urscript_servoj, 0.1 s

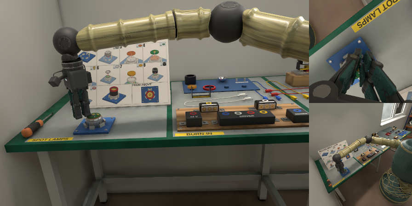R joints 105 -7 76 55 112 86 -32, 837 275 67, 0 0 -100, 100 2 0, 8. Torso joints 398. Base. Camera 62 479 367, 79 -51 -35, -56 -82 -7
servoj([1.8323, -0.1236, 1.3247, 0.9644, 1.9461, 1.4985, -0.5529])
rq_move(237)
set_torso([0.398])
set_base([0.000, 0.000, 0.0000])

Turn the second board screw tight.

servoj([1.8441, -0.1387, 1.2902, 0.9279, 1.9821, 1.4870, -0.1304])
rq_move(238)
set_base([0.000, 0.000, 0.0005])
